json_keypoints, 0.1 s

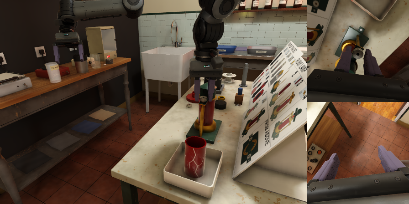R 455 -475 251, 44 37 -82, 64 -77 0, 94. L 466 144 166, 0 0 -100, 37 -93 0, 32. Base. Camera 1062 279 415, -80 -44 -40, -46 89 -4
{"right": {"points": [402.3, -518.5, 349.2, 418.4, -430.9, 250.6, 491.4, -518.5, 250.6]}, "left": {"points": [465.4, 143.5, 286.4, 475.2, 119.7, 166.4, 456.2, 167.7, 166.5]}, "base": [0.0, 0.0, 0.000]}

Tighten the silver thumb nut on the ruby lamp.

{"right": {"points": [402.3, -518.3, 349.1, 418.4, -430.7, 250.5, 491.3, -518.3, 250.5]}, "left": {"points": [466.1, 144.0, 285.5, 485.6, 127.3, 165.5, 446.8, 161.3, 165.6]}, "base": [0.1, 0.1, 0.000]}
